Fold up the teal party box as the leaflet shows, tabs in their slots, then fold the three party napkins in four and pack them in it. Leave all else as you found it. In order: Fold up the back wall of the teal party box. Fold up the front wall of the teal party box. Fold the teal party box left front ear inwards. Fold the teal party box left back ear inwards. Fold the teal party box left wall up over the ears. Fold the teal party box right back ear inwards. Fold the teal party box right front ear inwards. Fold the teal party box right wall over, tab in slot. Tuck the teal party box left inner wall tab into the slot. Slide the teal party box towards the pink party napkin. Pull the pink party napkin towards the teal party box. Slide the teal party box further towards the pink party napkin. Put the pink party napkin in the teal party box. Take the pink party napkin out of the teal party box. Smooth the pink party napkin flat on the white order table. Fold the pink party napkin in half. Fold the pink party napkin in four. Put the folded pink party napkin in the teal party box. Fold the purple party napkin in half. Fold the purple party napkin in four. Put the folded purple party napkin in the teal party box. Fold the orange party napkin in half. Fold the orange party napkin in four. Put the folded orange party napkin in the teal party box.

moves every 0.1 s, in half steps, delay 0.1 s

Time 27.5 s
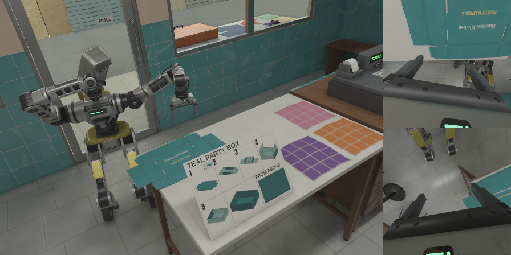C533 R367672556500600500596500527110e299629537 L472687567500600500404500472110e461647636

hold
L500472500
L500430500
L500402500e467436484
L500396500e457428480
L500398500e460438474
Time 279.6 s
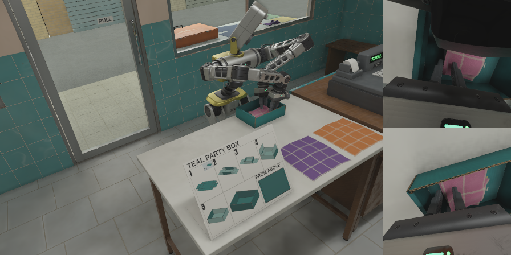C533 R601717618478598504415483450026e549641592 L592719632499595469415483450021e653629659

R506478505501500498500 L515474509501500498500
R502470501502500497500 L508464503e499468524
R500468497502500497500 L502460501502500497500
R497466498502500497508 L500458500504500495510
R486452492503500492500 L492450494503500492500
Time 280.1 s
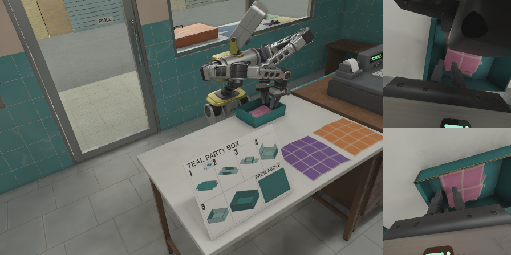C533 R602709619481598505415486449034e547637592 L594709633501596471415486450025e654622665

R471438482506500489508 L481438488506500489515
R462432478506500489500 L474432485507500488500
R462432478507500491508 L474432485506500489510
R466432479507500491500 L475432486507500491500
R467436480506502492500 L477436487507500491500
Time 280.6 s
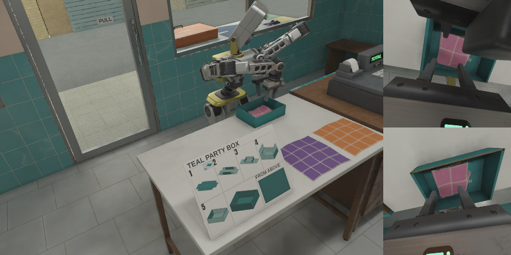C533 R593691613491599511414498449050e529630587 L588691630510597476414497449050e646613665

R477460487504500495500 L485460491
hold
hold
hold
hold
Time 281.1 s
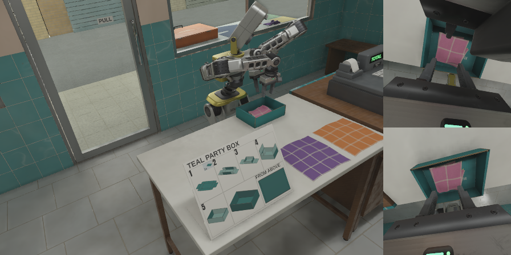C533 R590686612493599512414500449050e524628586 L586686629513597478414500449050e643611665

hold
R474500472497500498493 L500500500500500500493
R444500444494500495486 L500500500500500500486e495494504
R429498432492500494500
R429500435492500497500 L501504496
R431506442492500497500e417508499 L504518468505500504500
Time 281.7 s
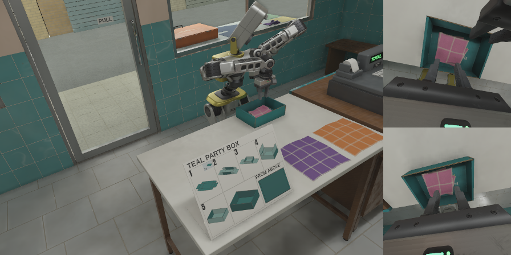C533 R578686601496600508414501449036e507630583 L586686629513597478414500449036e643610665

R429514448494500498500 L502534438511500506500
R427516451494500498500 L497550429511500506500
R427516451494500498500 L490560431509500505500
R427516451494500498500 L486564433506500505500
R431516455496500499500 L486564439505500504500
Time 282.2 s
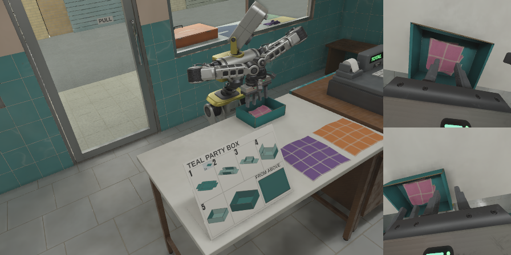C533 R559690587499600502414500449036e485636585 L585698613509599486414500449036e639623652

R457510474498500499500 L491566460503500502500e478540463
R486502492 L495568481e482530474
L497568490
L498566493
R500500500 L498552496
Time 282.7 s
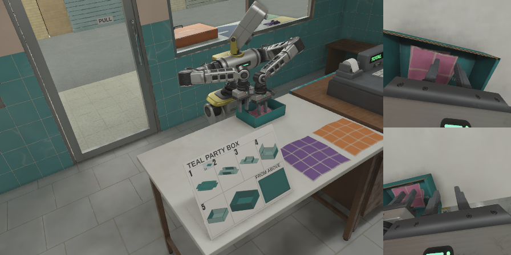C533 R551691582500600501414500449036e479638587 L583717605507599488414500449036e635633644

L498534499
L500516500
hold
hold
hold
hold
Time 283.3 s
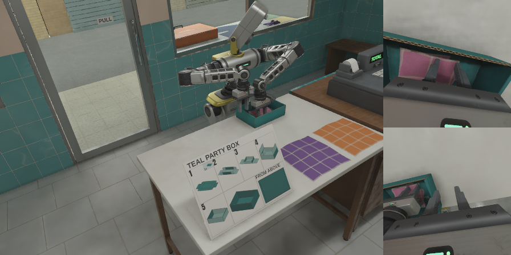C533 R551691582500600501414500449036e479638587 L583722604507599488414500449036e634635643

L500504500500500500492
hold
L500504500499500502492
hold
hold
hold
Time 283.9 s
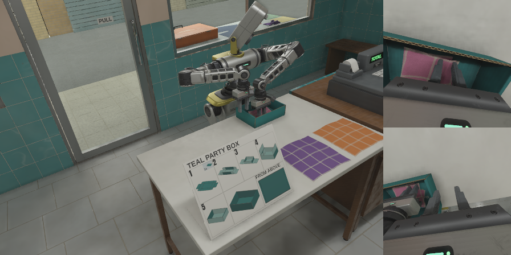C533 R551691582500600501414500449036e479638587 L583722604507599488414500449022e634635643

L497504500500500500492
hold
L499504502502500501497
hold
hold
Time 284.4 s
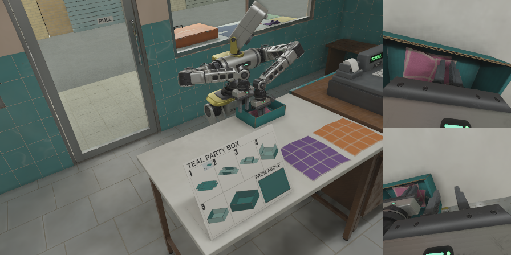C533 R551691582500600501414500449036e479638587 L583722604507599488414500449012e634635643

hold
L500506500500500500495
hold
L499504502500500500497
hold
hold
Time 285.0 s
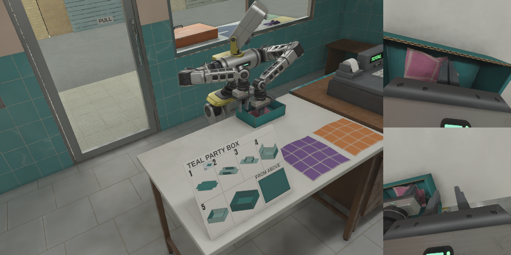C533 R551691582500600501414500449036e479638587 L582722604507599488414500449002e634635643

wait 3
L502494501
L503484502
L503474502
L505470504
L514460505498500503500
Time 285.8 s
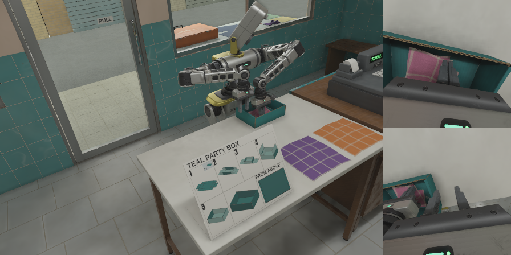C533 R551691582500600501414500449036e479638587 L583718605507599488414500449002e636633645

R503502502 L521448509497500508500
R522504514500500497500 L524442511495500509500e541468539
R542508527502500494500 L526444512495500509500e540470543
R553512533505500494500 L539452518495500509500e552478553
R554512534505500494500 L556460526494500511500
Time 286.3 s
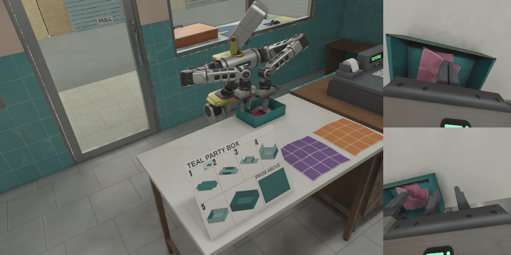C533 R557693586503600502414503449036e485638585 L589705607500599484414492449002e647626656

R553510533502500494500e543488490 L564462529493500512500
R552512535502500494500 L562464530493500512500
R552512535503500492500 L558474530494500511500
R553512533505500494500 L556484528494500511500
R551510532505500494500 L558488527494500511500
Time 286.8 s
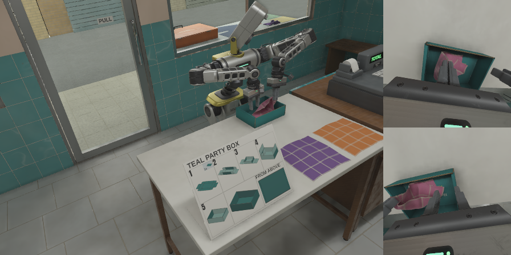C533 R571696595508600505414510449036e497636582 L606696615490597478416480450002e665628676

R548510532505500494500 L553490526494500511500
R530506520 L532496517495500506500
hold
hold
L498500499
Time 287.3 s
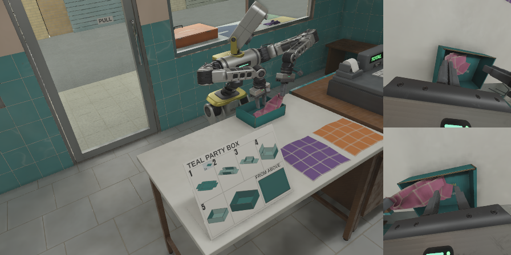C533 R580697600511599507415514450036e503637581 L614694619484595474417472452002e671632687

hold
hold
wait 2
R517522513498496503500 L503502502498500506500
R535544527494490508500 L508506503495500509500
R543554536493488509500 L511508506494500511500
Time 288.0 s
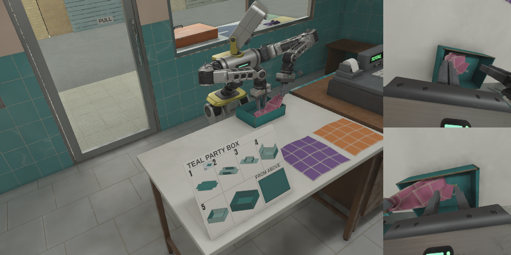C533 R583702603509599506416510446036e510637581 L615695620481594472418469452002e673633689

R538552532494490508500e576504506 L508506506495500509500e510510526
R528548522495490506500e561506506 L503502502496500505500
R519544512495492506500e545514504
R514544508495494506500
R515542507496494505500 L500500500
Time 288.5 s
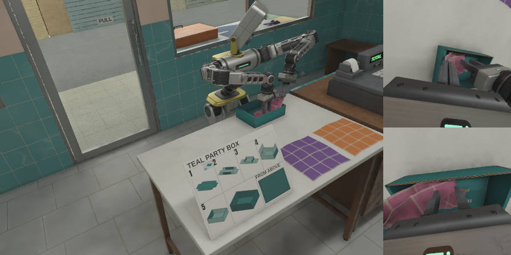C533 R590715608501600501421501439036e525641582 L616695620477593470419465453002e674635692

R509542505
R502540501
R499524502
R500508500498500499497
hold
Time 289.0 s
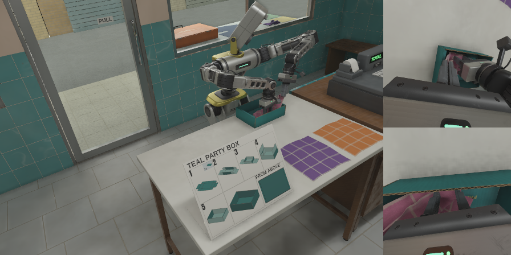C533 R592722609500600500422500438033e529644582 L616695621477593470419465453002e674635692

hold
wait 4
R498502499502500501492
hold
R498502499499500502497
hold
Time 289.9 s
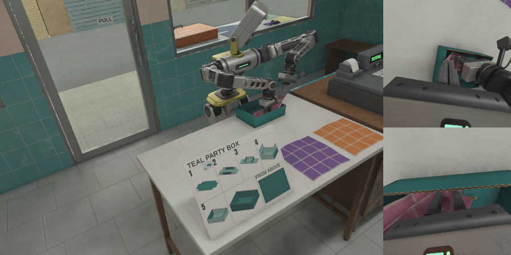C533 R592722609500600501422501438022e529644582 L616695621477593470419465453002e674635692

hold
hold
R498502499500500500492
hold
R497502500502500501496
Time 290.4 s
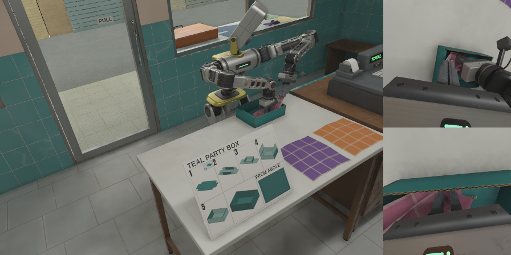C533 R592722609500600500422500438015e529644582 L616695621477593470419465453002e674635692

hold
hold
hold
R498502499500500500496
hold
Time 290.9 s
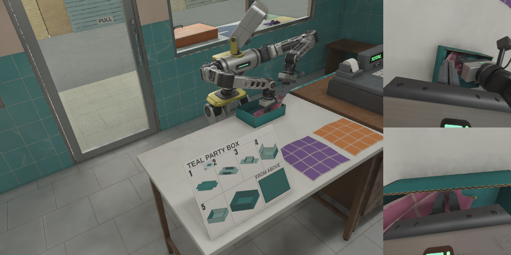C533 R592722609500600500422500438004e529645582 L616695620477593470419465453002e674635692

R500502500500500500497
hold
hold
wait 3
R496486499501502498500 L500494500502492501500
R492468497502504497500 L502490501506486502500
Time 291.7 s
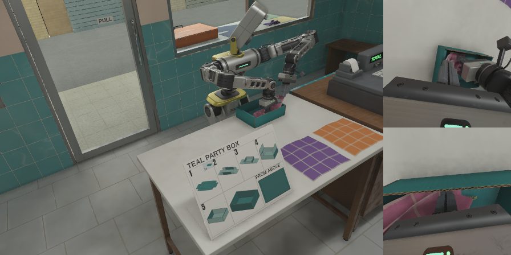C533 R591721609501600501422501438003e528644582 L616695620477593470421464451002e674635692

R491456495502504497500 L502486501506482502500
R492454494502504497500 L503486500506482502500
R488450493501504496500 L500482500506480502500
R486440489498504493500 L498476499506476502500
R481436488496504492500 L496474499506476499500
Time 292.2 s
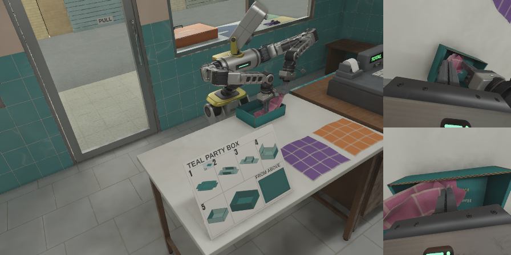C533 R588708607506600501419505441003e519638581 L616690621481594472432466435002e673631692

R481438488496504492500 L497474498504476501500
R483438489498504493500 L498474499506476502500
R483438489496504495500e463468509 L498474499506476502500
R483438489498504493500 L498476499504474501500
R481438488498504493500 L497474498504474501500
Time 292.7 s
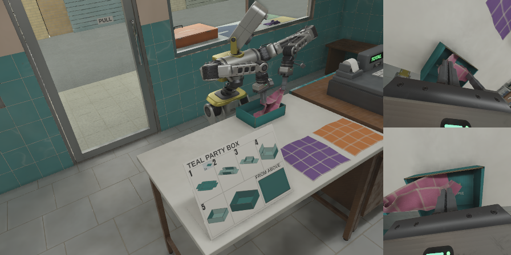C533 R584691604513599498418509444003e508630583 L616683620487595472449469419002e670626690

R483436487495504494500 L495466496503474500500e483468499
R484434488495506494500 L492458497500472500500
R484434488495506494500 L492454497499472502500
R484436485493504492500 L494454495499472502500
R485436486493504492500 L494454495499472502500
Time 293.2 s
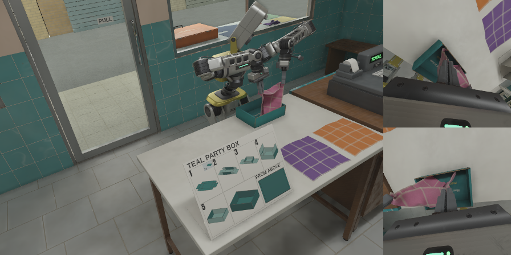C533 R579673601519598492416512447003e499625587 L614672619493595470472469409002e665618690

R485434486495504494500 L491454495499470502500
R484434488494504495500 L492454497497470500500
R485434486492506494500e478476518 L494456495497472500500
R492440484491504493500e484478518 L497454490493472502500
R499446482489502491500e490482513 L503452487492470504500e477470510
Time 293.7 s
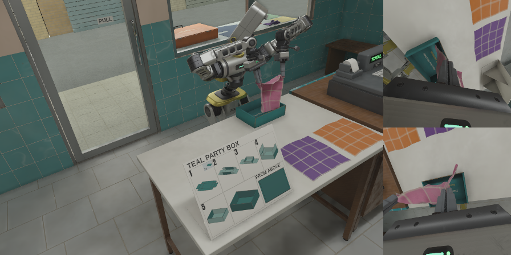C533 R575656597525596484415514450003e493620591 L612660618500594466498466406002e659610691

R502448478488502493500 L505450484490468503500
R503446477486504492500 L504450485489470501500
R504446478486502492500 L504450485489470501500
R506450476488502493500 L508454483490472503500
R514472465491502495500 L517474468492482501500
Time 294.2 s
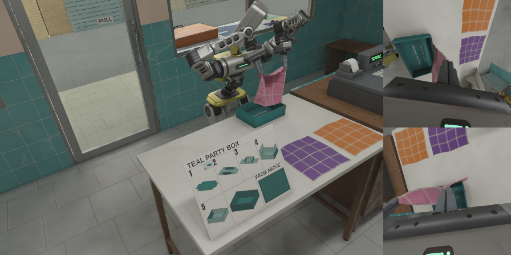C533 R576641591531591473415514450003e492616594 L614646614509591459525458413002e653603693

R525494451495502496500 L527494452
R533504444495500496500 L533504444497498498500
R533504444495500496500 L534504443495500496500
R532504446495500496500 L532502446495500496500e494506475
R532504446 L533502447494500498500e494506475
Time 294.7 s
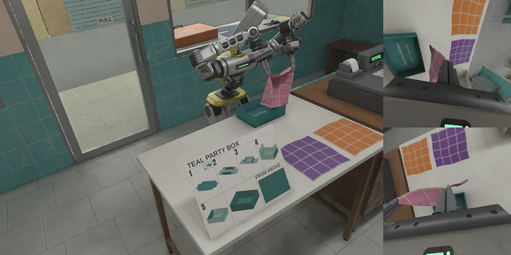C533 R584641577534589469415514449003e498617591 L622646600512589456527454415002e652605685

R530504445496502499500 L533504444494500498500e496510472
R532506446494502498500 L533506447
R527518455 L527516455497498498500
R521530463e512510491 L521530463
R519536469e511512493 L519536469
